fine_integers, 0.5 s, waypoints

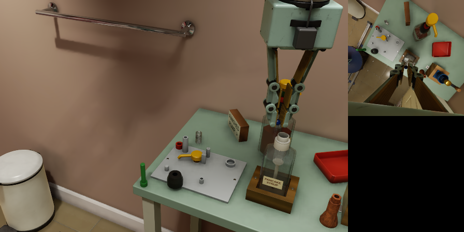R 804 648 222, -2 -1 -100, 91 41 -2, 12. Camera 872 -13 600, -37 77 -52, 90 43 0
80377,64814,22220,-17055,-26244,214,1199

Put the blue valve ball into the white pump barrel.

82216,65335,21945,-17510,-26026,-13,869
